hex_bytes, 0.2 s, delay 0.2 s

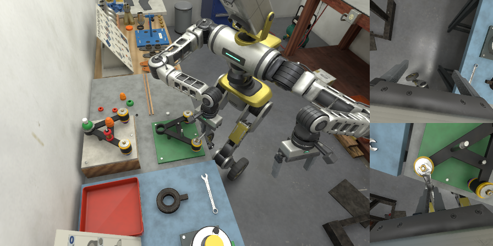R 115 740 556, 0 100 0, -72 0 69, 12. L 374 628 318, 6 97 -25, -97 0 -23, 110. Base. Camera 836, 3 78 63, 100 -3 0

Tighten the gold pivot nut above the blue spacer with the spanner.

8077DC8048017FF8AAFFF800800800800800800000800800800
